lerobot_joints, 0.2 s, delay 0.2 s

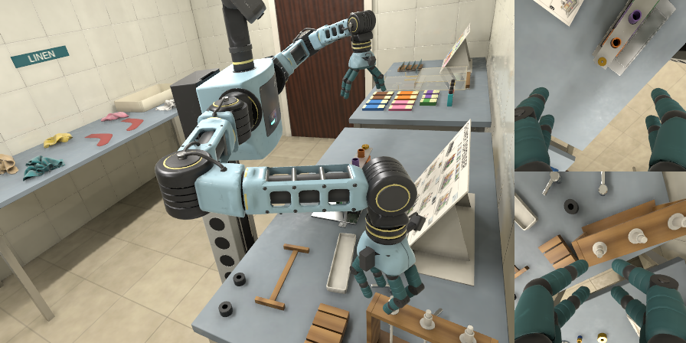R joints 87 91 -91 101 -91 86 -128, 400 -488 202, 0 0 -100, 74 -67 0, 26, tips 18 -21 131, 19 21 131, -19 21 131, -19 -21 131. L joints 121 72 -100 122 -72 102 -108, 378 277 348, 0 0 -100, -93 -36 0, 112, tips 19 66 131, 19 -67 131, -19 -66 131, -19 66 131. Torso joints 758. Base. Camera 365 -917 686, -30 84 -46, 95 25 -17
{"right_j1.pos": 87.2, "right_j2.pos": 90.9, "right_j3.pos": -91.2, "right_j4.pos": 100.5, "right_j5.pos": -90.6, "right_j6.pos": 85.9, "right_j7.pos": -128.1, "right_grip.pos": 23, "right_thumb_x.pos": 18.2, "right_thumb_y.pos": -21.1, "right_thumb_z.pos": 131.2, "right_index_x.pos": 18.6, "right_index_y.pos": 21.0, "right_index_z.pos": 131.2, "right_middle_x.pos": -18.6, "right_middle_y.pos": 21.0, "right_middle_z.pos": 130.9, "right_ring_x.pos": -18.6, "right_ring_y.pos": -20.8, "right_ring_z.pos": 130.9, "left_j1.pos": 120.6, "left_j2.pos": 72.3, "left_j3.pos": -99.5, "left_j4.pos": 121.9, "left_j5.pos": -71.9, "left_j6.pos": 101.8, "left_j7.pos": -108.3, "left_grip.pos": 100, "left_thumb_x.pos": 18.6, "left_thumb_y.pos": 66.2, "left_thumb_z.pos": 131.1, "left_index_x.pos": 18.6, "left_index_y.pos": -66.6, "left_index_z.pos": 130.6, "left_middle_x.pos": -18.6, "left_middle_y.pos": -65.9, "left_middle_z.pos": 130.7, "left_ring_x.pos": -18.6, "left_ring_y.pos": 65.8, "left_ring_z.pos": 131.0, "t1.pos": 758.0, "forward.pos": 0.0, "left.pos": 0.0, "turn_left.pos": 0.0}

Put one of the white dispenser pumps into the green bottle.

{"right_j1.pos": 86.1, "right_j2.pos": 90.5, "right_j3.pos": -92.0, "right_j4.pos": 100.5, "right_j5.pos": -91.0, "right_j6.pos": 84.0, "right_j7.pos": -127.7, "right_grip.pos": 23, "right_thumb_x.pos": 18.2, "right_thumb_y.pos": -21.3, "right_thumb_z.pos": 131.3, "right_index_x.pos": 18.6, "right_index_y.pos": 20.6, "right_index_z.pos": 131.3, "right_middle_x.pos": -18.6, "right_middle_y.pos": 21.3, "right_middle_z.pos": 131.0, "right_ring_x.pos": -18.6, "right_ring_y.pos": -21.1, "right_ring_z.pos": 131.0, "left_j1.pos": 120.6, "left_j2.pos": 72.3, "left_j3.pos": -99.5, "left_j4.pos": 121.9, "left_j5.pos": -71.9, "left_j6.pos": 101.7, "left_j7.pos": -108.3, "left_grip.pos": 100, "left_thumb_x.pos": 18.6, "left_thumb_y.pos": 66.2, "left_thumb_z.pos": 130.7, "left_index_x.pos": 18.6, "left_index_y.pos": -66.5, "left_index_z.pos": 130.6, "left_middle_x.pos": -18.6, "left_middle_y.pos": -65.8, "left_middle_z.pos": 130.8, "left_ring_x.pos": -18.6, "left_ring_y.pos": 65.1, "left_ring_z.pos": 131.3, "t1.pos": 758.0, "forward.pos": 0.2, "left.pos": -0.1, "turn_left.pos": 0.0}
